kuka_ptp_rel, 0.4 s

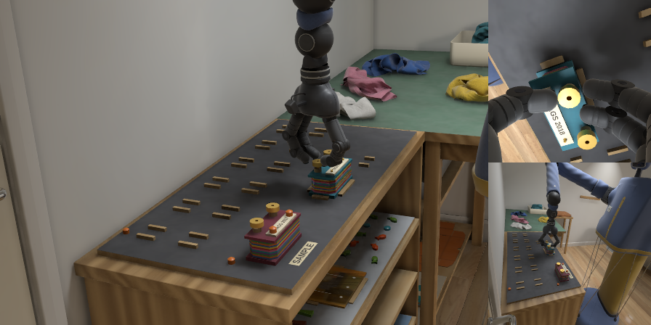R joints 112 21 -127 125 -56 1 -161, 579 -59 81, 0 0 -100, 98 -20 0, 24, tips 0 -24 159, 15 22 160, -15 22 160. Torso joints 699. Base. Camera -189 1099 617, 60 -72 -36, -78 -62 -6

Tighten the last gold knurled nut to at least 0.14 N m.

PTP_REL {A1 -0.16, A2 0.15, A3 0.06, A4 0.00, A5 -0.01, A6 -0.03, A7 0.91}
GRIP(13.3)
SET_thumb({thumb_x 0.0, thumb_y -0.1, thumb_z 0.0})
SET_index({index_x 0.0, index_y -6.4, index_z 0.0})
SET_middle({middle_x 0.0, middle_y -6.6, middle_z 0.0})
